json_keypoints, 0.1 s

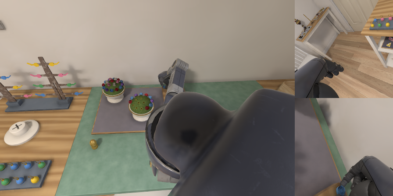R 344 -767 53, -7 -16 -99, 92 -38 0, 8, tips 15 30 124, 15 63 125, 6 43 71, -10 41 64, -21 40 57. L 422 442 294, 0 0 -100, -100 0 0, 96, tips 15 12 123, 21 -106 124, 4 -106 125, -13 -107 122, -28 -104 102. Base. Head -60 43. Camera 74 -73 638, 36 -63 -68, -87 -50 0
{"right": {"points": [351.6, -748.7, 171.2, 330.9, -762.1, 52.9, 356.5, -772.8, 52.9], "thumb": [14.8, 30.3, 124.1], "index": [15.2, 62.6, 125.4], "middle": [6.2, 43.5, 71.5], "ring": [-9.8, 40.8, 63.9], "little": [-21.3, 39.5, 57.5]}, "left": {"points": [422.5, 442.1, 414.4, 364.2, 442.1, 294.5, 480.2, 442.0, 294.2], "thumb": [15.1, 12.0, 123.1], "index": [21.1, -105.7, 124.2], "middle": [4.0, -106.2, 125.3], "ring": [-12.5, -106.9, 121.5], "little": [-28.1, -104.4, 102.2]}, "base": [0.0, 0.0, 0.000], "head": [-1.051, 0.751]}

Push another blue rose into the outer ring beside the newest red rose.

{"right": {"points": [351.6, -749.6, 186.4, 332.5, -763.6, 68.2, 355.0, -773.0, 68.1], "thumb": [14.8, 32.7, 123.5], "index": [15.3, 60.6, 124.7], "middle": [6.1, 43.3, 70.9], "ring": [-9.8, 40.6, 62.3], "little": [-21.0, 39.5, 57.4]}, "left": {"points": [422.4, 442.3, 414.5, 364.1, 442.0, 294.6, 480.1, 441.9, 294.3]}, "base": [-0.2, -0.1, 0.000], "head": [-1.048, 0.751]}
